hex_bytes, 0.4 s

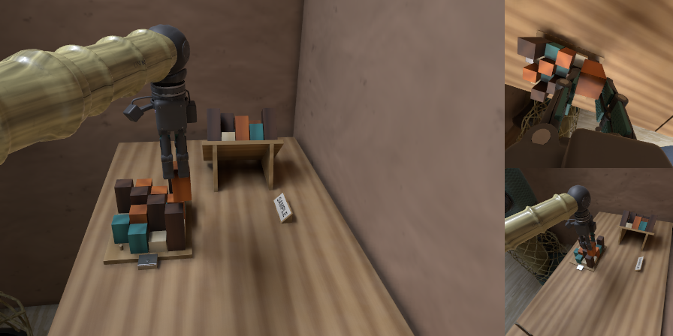R -149 375 720, 1 100 1, 23 1 -97, 37. Base. Camera 591, 1 47 88, 100 -3 0

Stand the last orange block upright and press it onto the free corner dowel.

37E8027BB8008048C2C13800800800
